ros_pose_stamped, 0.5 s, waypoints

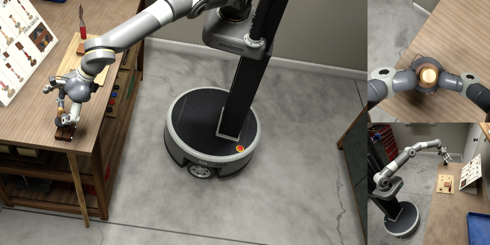R 517 766 964, 42 30 -85, 63 -77 4, 23, tips 0 -26 158, 30 102 173, 0 20 160, -30 105 172. Base. Camera 30 1438 1914, 7 -63 -77, -96 -25 12
pose: {position: {x: 0.5175, y: 0.7660, z: 0.9642}, orientation: {x: -0.905, y: -0.328, z: -0.260, w: 0.074}}
gripper: {position: 0.0228}
thumb: {thumb_x: 0.0000, thumb_y: -0.0256, thumb_z: 0.1582}
index: {index_x: 0.0303, index_y: 0.1025, index_z: 0.1729}
middle: {middle_x: 0.0000, middle_y: 0.0205, middle_z: 0.1604}
ring: {ring_x: -0.0303, ring_y: 0.1052, ring_z: 0.1720}
base: {forward: 0.0000, left: 0.0000, turn_left: 0.000}

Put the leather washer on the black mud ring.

pose: {position: {x: 0.5179, y: 0.7666, z: 0.9364}, orientation: {x: -0.906, y: -0.327, z: -0.257, w: 0.075}}
gripper: {position: 0.0082}
thumb: {thumb_x: 0.0000, thumb_y: -0.0222, thumb_z: 0.1568}
index: {index_x: 0.0303, index_y: 0.1022, index_z: 0.1731}
middle: {middle_x: 0.0000, middle_y: 0.0145, middle_z: 0.1576}
ring: {ring_x: -0.0303, ring_y: 0.1107, ring_z: 0.1680}
base: {forward: 0.0010, left: 0.0000, turn_left: 0.000}
